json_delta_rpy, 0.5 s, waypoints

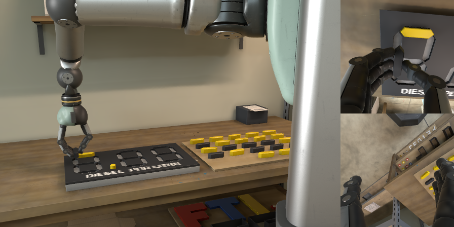R 396 -144 277, 0 0 -100, 0 100 0, 126, tips 0 -75 145, 23 74 147, 0 74 147, -23 74 147. L 190 730 75, -1 0 -100, 58 -82 -1, 12, tips 0 16 144, 23 -13 146, 0 -13 147, -23 -13 146. Base. Camera -683 144 425, 93 28 -23, 29 -96 -1

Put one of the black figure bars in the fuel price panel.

{"right": {"position": {"x": 0.4, "y": 0.1, "z": -0.1}}, "left": {"position": {"x": 11.0, "y": 11.8, "z": -21.0}, "rotation": {"roll": -0.1, "pitch": 0.0, "yaw": 1.0}, "grip": 0.00, "thumb": {"thumb_x": 0.0, "thumb_y": -9.3, "thumb_z": -3.7}, "index": {"index_x": 0.0, "index_y": 4.2, "index_z": -1.4}, "middle": {"middle_x": 0.0, "middle_y": 5.7, "middle_z": -2.7}, "ring": {"ring_x": 0.0, "ring_y": 4.8, "ring_z": -1.7}}, "base": {"forward": 0.1, "left": 0.1, "turn_left": 0.0}}
